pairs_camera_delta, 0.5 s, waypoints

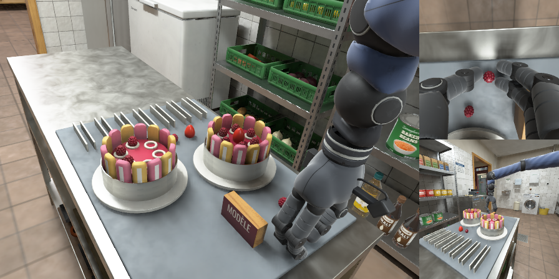R 162 166 501, -11 83 55, -86 20 -47, 20, tips 0 -22 177, 15 21 178, -15 21 178. Base. Camera 434, 9 -83 -55

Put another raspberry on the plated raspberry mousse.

position x=+0 y=+0 z=+0 grip=-20 thumb thumb_x=+0 thumb_y=+7 thumb_z=-1 index index_x=+0 index_y=-5 index_z=+0 middle middle_x=+0 middle_y=-5 middle_z=-1 | base forward=+0 left=+0 turn_left=+0.0
